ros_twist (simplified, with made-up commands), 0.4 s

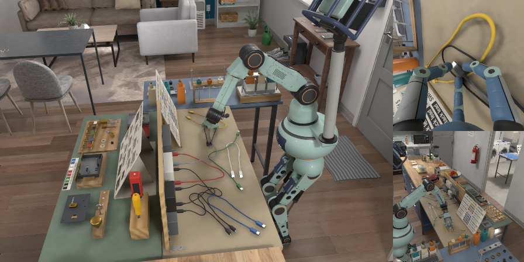R 459 -141 882, -1 -71 -71, 31 67 -67, 26, tips 0 -22 147, 17 7 145, -19 11 146. Base. Camera 707 1478 1965, -8 -82 -57, -99 11 -2

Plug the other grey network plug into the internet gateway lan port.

twist: {linear: {x: -0.001, y: 0.001, z: -0.002}, angular: {x: 0.00, y: 0.00, z: 0.00}}
gripper: {position: 0.014}
thumb: {thumb_x: 0.000, thumb_y: 0.022, thumb_z: 0.000}
index: {index_x: -0.019, index_y: -0.011, index_z: 0.000}
middle: {middle_x: 0.016, middle_y: -0.008, middle_z: 0.000}
cmd_vel: {linear: {x: 0.000, y: 0.000}, angular: {z: 0.000}}
